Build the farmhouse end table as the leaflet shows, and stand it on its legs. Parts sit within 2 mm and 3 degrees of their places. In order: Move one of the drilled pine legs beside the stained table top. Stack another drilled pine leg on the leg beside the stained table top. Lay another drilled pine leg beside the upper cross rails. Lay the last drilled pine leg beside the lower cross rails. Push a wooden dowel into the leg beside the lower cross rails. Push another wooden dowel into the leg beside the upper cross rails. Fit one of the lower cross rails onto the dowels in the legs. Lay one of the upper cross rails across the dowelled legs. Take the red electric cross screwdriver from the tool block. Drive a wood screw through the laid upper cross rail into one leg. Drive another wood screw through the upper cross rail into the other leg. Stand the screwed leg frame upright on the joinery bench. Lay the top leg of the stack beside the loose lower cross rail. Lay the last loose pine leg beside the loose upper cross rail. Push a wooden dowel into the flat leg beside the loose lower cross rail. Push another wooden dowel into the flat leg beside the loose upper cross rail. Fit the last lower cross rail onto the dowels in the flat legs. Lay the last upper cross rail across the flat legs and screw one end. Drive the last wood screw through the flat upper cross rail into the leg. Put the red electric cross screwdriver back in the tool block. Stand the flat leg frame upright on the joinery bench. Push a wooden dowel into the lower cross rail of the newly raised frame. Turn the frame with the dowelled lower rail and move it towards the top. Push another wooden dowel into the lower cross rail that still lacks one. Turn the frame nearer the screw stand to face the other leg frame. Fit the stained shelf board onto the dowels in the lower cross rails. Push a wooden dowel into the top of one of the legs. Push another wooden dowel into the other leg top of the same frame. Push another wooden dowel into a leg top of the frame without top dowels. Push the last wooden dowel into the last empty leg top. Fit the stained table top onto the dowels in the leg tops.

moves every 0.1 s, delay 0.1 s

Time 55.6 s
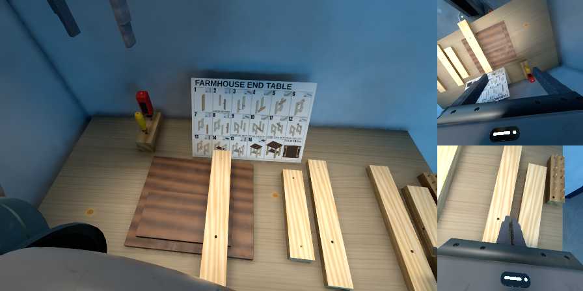C553 R668682282503586550600501493006e662565188 L439557359500600500405500532128e370523323 E519553

R477506509
R475507509
R478507508
R484509505
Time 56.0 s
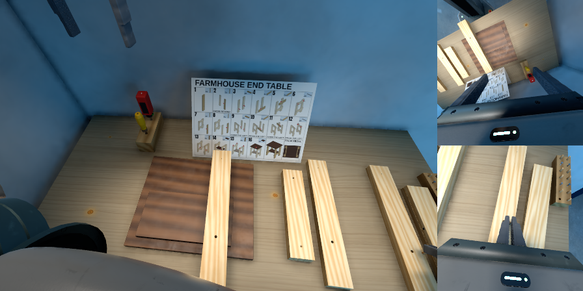C553 R662684285503587550600500494006e662568189 L439557359500600500405500532128e370523323 E519553

R491510502
R496509501
R498507500
R499504500e500504504
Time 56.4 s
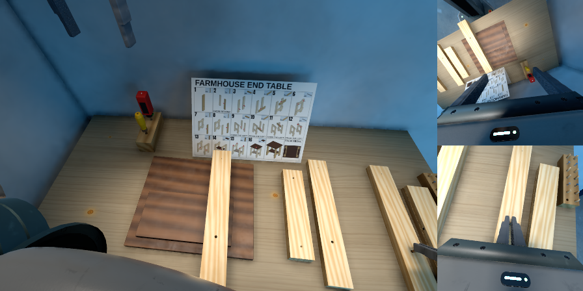C553 R659688286503586550600501494006e661572190 L439557359500600500405500532128e370523323 E519553

R499502499e501500504
hold
hold
hold
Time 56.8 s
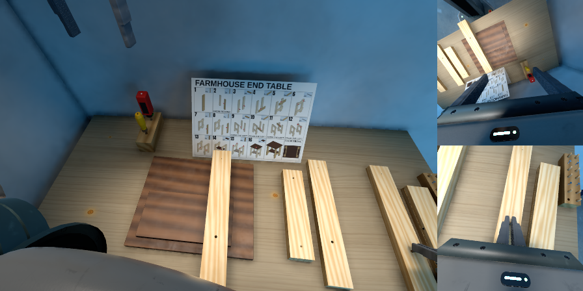C553 R659688286503586550600500493006e662571191 L439557359500600500405500532128e370523323 E519553

hold
R499503499
R499506499
R499508499
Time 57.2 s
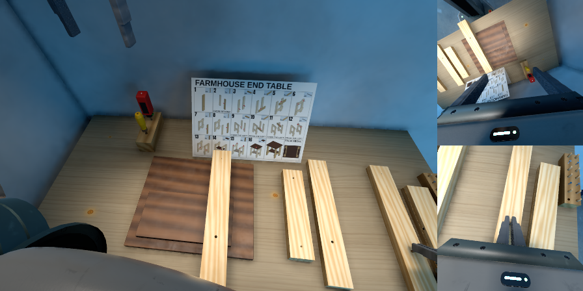C553 R659689286503586550600501494006e662572191 L439557359500600500405500532128e370523323 E519553

R499509499500500500510
R499508499500500500509
hold
hold
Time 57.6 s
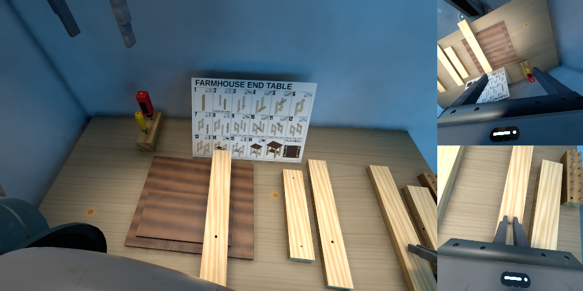C553 R659691286503586550600501494015e661573191 L439557359500600500405500532128e370523323 E519553

R499498499
R499494499
R499489500
R499485500
